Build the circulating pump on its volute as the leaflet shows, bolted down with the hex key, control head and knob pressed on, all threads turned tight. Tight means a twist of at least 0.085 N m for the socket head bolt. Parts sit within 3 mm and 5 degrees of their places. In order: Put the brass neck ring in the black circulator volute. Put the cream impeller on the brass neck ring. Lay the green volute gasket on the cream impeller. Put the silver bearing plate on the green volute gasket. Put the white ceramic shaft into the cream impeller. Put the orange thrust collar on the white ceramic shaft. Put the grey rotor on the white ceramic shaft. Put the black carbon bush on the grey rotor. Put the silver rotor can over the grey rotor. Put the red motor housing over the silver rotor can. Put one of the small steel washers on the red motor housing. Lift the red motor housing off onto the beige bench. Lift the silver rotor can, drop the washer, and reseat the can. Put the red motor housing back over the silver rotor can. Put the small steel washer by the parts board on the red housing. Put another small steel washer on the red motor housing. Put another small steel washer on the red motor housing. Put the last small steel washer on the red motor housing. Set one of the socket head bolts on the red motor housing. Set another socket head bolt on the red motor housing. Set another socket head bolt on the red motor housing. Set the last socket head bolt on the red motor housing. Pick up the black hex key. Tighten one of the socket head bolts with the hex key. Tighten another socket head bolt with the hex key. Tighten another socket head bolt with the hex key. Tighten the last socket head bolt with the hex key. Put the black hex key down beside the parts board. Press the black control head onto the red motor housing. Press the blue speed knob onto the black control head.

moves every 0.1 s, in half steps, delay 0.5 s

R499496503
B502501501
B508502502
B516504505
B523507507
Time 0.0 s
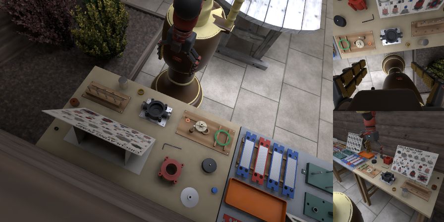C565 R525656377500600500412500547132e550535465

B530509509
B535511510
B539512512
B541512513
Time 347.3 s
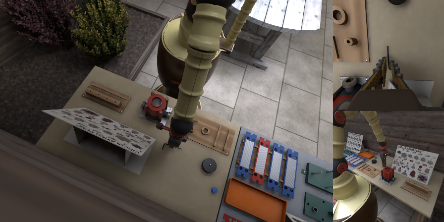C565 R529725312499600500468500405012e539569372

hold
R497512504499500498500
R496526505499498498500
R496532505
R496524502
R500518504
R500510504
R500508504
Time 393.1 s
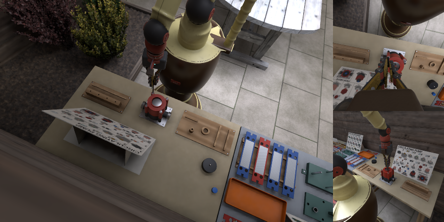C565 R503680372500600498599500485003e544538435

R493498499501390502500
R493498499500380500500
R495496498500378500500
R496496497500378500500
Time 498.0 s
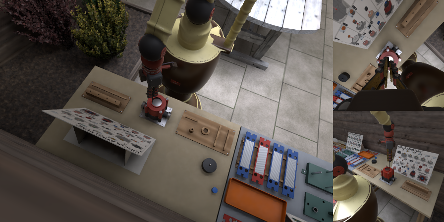C565 R502678355501600501457500590003e538538423

R528498515502382499500
R528498515500384500500
R526496516500384500500
R525496516500384500500
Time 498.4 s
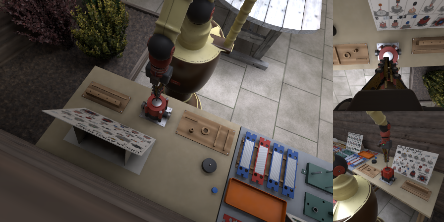C565 R508678357500600501404499529003e541537425

R521496514500384500500
R519498515500384500500
R516498514500382500500
R512498514502382499500
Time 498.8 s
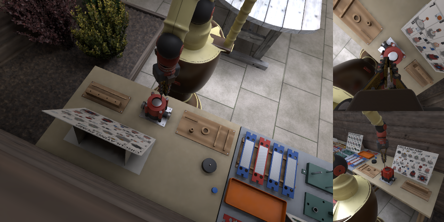C565 R514678359499600501415500447003e544536428

R508496511502386499500
R505496509500404500500
R502498508500428500500
R499498507500460500500
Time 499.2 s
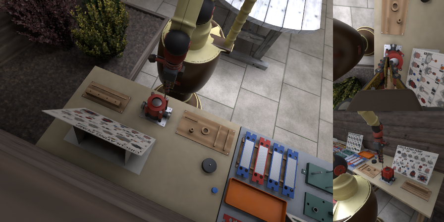C565 R519678362498600500482500402003e546535432

hold
hold
hold
hold
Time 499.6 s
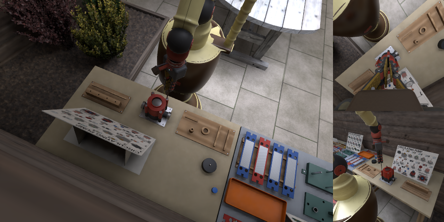C565 R521678363499600499558500418003e547535434

hold
hold
R499498503500498500500
hold
hold
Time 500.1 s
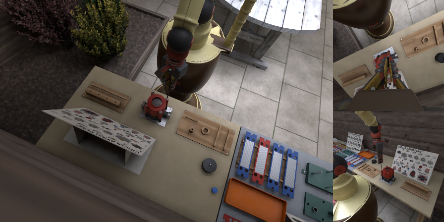C565 R521678364499600499571500430003e547535435

hold
R499500503
R499504503
R499506503
R499506503
R499506503
R499508503
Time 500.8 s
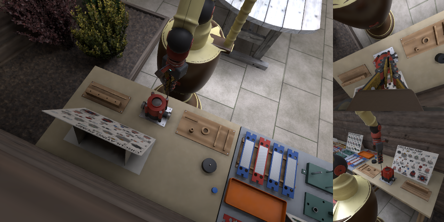C565 R521678364499600499572500430003e547535435

hold
hold
R497502504
R497500504
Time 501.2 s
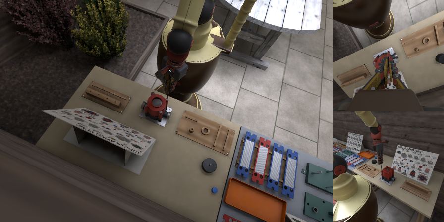C565 R521680364499600499572500430003e546535433

R499500503
hold
R500500504498500501500
hold
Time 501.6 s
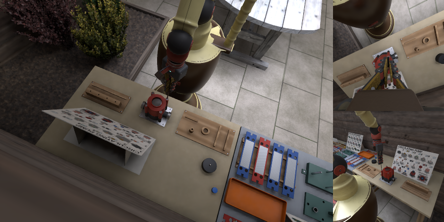C565 R521680364499600499572500430003e546535433

R501500506
R499500507
R497500506
hold
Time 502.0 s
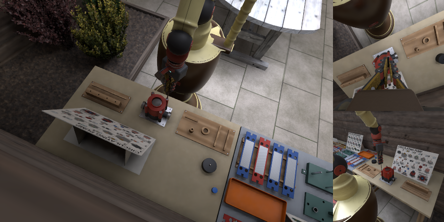C565 R521680364499600499572500430003e546535433

R496500505
R496500502
R496500500
R497500499
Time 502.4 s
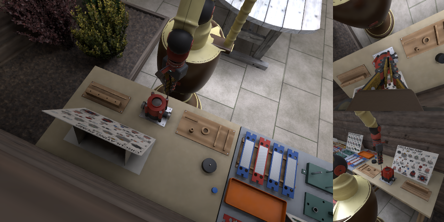C565 R521680364499600498572500430003e547535434

R500500500
R503500501
hold
R500500504
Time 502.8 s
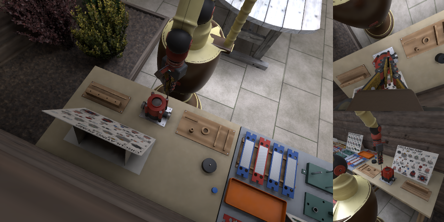C565 R521680364499600498572499430003e546535434

R498502505499500498500
R497504504
R497506504
hold
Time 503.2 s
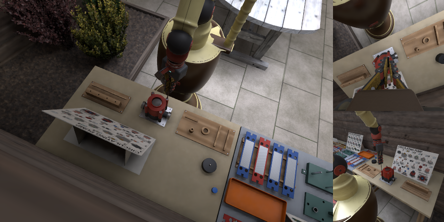C565 R521680364499600499572500430003e546535433

hold
R499506503500532500500
R501506502500566500500
R502506499500594500500
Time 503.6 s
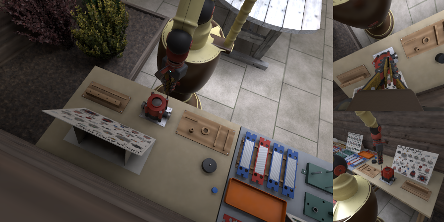C565 R521680364499600499572500430003e546535433

R501506497500612500500
R499506498499622498500
R496506497499624498500
R496506497499624498500
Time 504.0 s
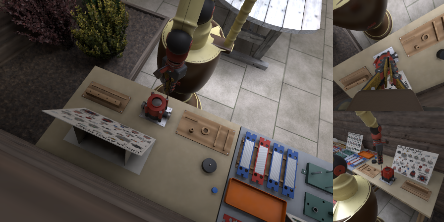C565 R521680364499600499561500420003e546535433

R495506498500624500500
R496506500498624501500
R494506501498624501500
R492506502498624501500
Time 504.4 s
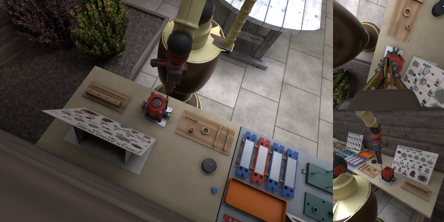C565 R521680363499600500485500401003e546536432

R492506502500626500500
R491506505500626500500
R492506506498624501500
R493506508498624501500
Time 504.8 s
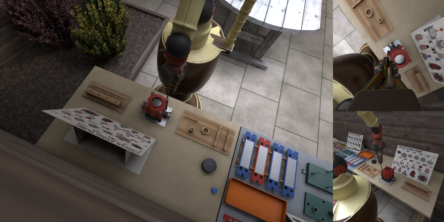C565 R521680362500600501414500449003e545536430

R495506507498624501500
R495506507501624502500
R496506509501624502500
R497506511501626502500
